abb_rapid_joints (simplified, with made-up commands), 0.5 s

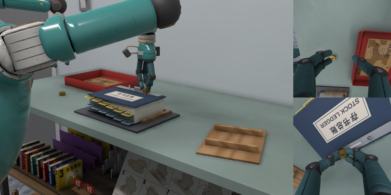R joints 120 63 -91 94 -75 82 170, 536 -180 101, 0 -1 -100, 44 90 -1, 13, tips 0 -15 145, 12 15 146, -12 15 146. L joints 122 79 -94 98 -73 84 44, 515 287 122, -1 1 -100, 100 2 -1, 50, tips 0 34 145, 12 -33 147, -12 -33 146. Torso joints 415. Base. Camera -376 -979 406, 72 63 -28, 66 -75 1
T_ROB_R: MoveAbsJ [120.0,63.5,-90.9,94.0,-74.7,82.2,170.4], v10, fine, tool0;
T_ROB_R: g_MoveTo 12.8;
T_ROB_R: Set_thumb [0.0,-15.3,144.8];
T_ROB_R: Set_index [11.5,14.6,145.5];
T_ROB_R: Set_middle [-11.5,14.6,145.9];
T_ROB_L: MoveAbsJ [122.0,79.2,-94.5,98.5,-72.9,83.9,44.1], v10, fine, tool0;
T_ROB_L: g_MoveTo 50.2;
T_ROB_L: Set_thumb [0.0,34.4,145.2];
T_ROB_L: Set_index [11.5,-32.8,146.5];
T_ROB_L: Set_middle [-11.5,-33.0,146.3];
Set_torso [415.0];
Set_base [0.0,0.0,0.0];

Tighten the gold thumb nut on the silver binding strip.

T_ROB_R: MoveAbsJ [120.0,63.9,-89.5,93.7,-74.6,83.2,140.2], v20, fine, tool0;
T_ROB_R: g_MoveTo 26.2;
T_ROB_R: Set_thumb [0.0,-23.6,145.1];
T_ROB_R: Set_index [11.5,23.0,145.6];
T_ROB_R: Set_middle [-11.5,22.8,146.0];
T_ROB_L: MoveAbsJ [122.2,79.3,-94.4,98.4,-72.8,84.0,44.1], v10, fine, tool0;
T_ROB_L: g_MoveTo 50.6;
T_ROB_L: Set_thumb [0.0,34.5,145.2];
T_ROB_L: Set_index [11.5,-33.3,146.6];
T_ROB_L: Set_middle [-11.5,-33.3,146.3];
Set_base [0.0,0.1,0.0];
